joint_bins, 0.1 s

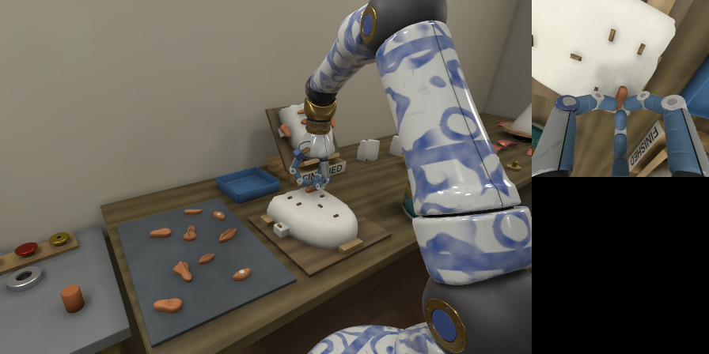R joints 25 33 -8 87 5 61 -18, 502 -262 71, 1 0 -100, 96 -29 1, 11, tips 0 -13 133, 12 7 133, -12 7 132. Torso joints 542. Base. Camera 43 309 431, 68 -60 -42, -66 -75 1

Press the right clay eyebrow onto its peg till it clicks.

128 128 128 128 128 127 128 6 128 129 128 127 127 128 129 127 128 128 128 128 128
